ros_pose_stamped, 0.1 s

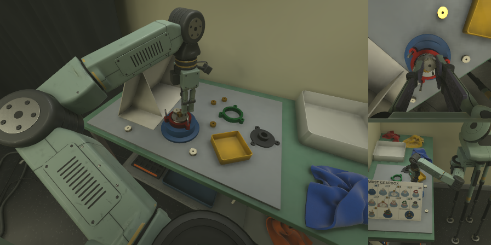R 630 148 130, 0 0 -100, -77 -64 0, 23. Base. Head 18 45. Camera 233 25 459, 67 22 -71, 31 -95 0
pose: {position: {x: 0.6302, y: 0.1480, z: 0.1304}, orientation: {x: 0.905, y: -0.425, z: 0.001, w: 0.001}}
gripper: {position: 0.0234}
base: {forward: 0.0000, left: 0.0000, turn_left: 0.000}
head: {pan: 0.314, tilt: 0.786}

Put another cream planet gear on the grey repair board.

pose: {position: {x: 0.6445, y: 0.1483, z: 0.1496}, orientation: {x: 0.892, y: -0.453, z: 0.000, w: 0.001}}
gripper: {position: 0.0154}
base: {forward: 0.0000, left: 0.0002, turn_left: 0.000}
head: {pan: 0.313, tilt: 0.786}
